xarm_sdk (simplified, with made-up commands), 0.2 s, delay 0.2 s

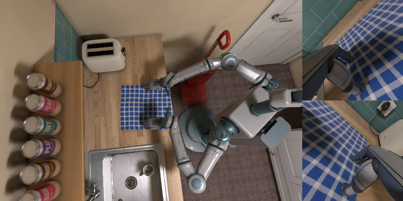R 552 261 186, 1 0 -100, 69 72 0, 70, tips 15 5 122, 21 90 123, 4 90 123, -13 90 119, -28 90 104. L 386 422 186, 0 0 -100, -68 -73 0, 70, tips 14 -5 122, 21 -90 123, 4 -90 123, -13 -90 120, -28 -91 104. Camera 313 505 1358, 16 -15 -98, -68 -74 0
right.set_servo_cartesian([552.3, 261.4, 185.8, 179.9, 0.4, 136.1])
right.set_gripper_position(640)
right.move_thumb(15.1, 5.0, 121.6)
right.move_index(20.9, 90.0, 122.6)
right.move_middle(3.9, 90.1, 122.9)
right.move_ring(-12.9, 90.0, 119.2)
right.move_little(-28.2, 90.5, 103.8)
left.set_servo_cartesian([386.1, 422.4, 185.6, -179.9, 0.0, -43.1])
left.set_gripper_position(637)
left.move_thumb(14.3, -4.9, 122.0)
left.move_index(21.3, -89.6, 122.7)
left.move_middle(3.7, -89.7, 122.6)
left.move_ring(-12.7, -90.0, 119.8)
left.move_little(-27.7, -90.6, 103.7)

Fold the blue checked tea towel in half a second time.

right.set_servo_cartesian([552.6, 261.7, 184.8, 180.0, 0.4, 136.2])
right.set_gripper_position(555)
right.move_thumb(15.1, 9.1, 121.6)
right.move_index(20.9, 84.0, 122.7)
right.move_middle(3.9, 85.2, 122.9)
right.move_ring(-12.9, 84.0, 119.2)
right.move_little(-28.2, 86.5, 104.8)
left.set_servo_cartesian([386.3, 422.7, 182.8, -179.7, 0.1, -43.1])
left.set_gripper_position(545)
left.move_thumb(15.3, -10.1, 121.9)
left.move_index(21.3, -84.6, 122.7)
left.move_middle(3.7, -84.9, 122.6)
left.move_ring(-12.7, -86.0, 119.8)
left.move_little(-27.7, -86.6, 104.7)
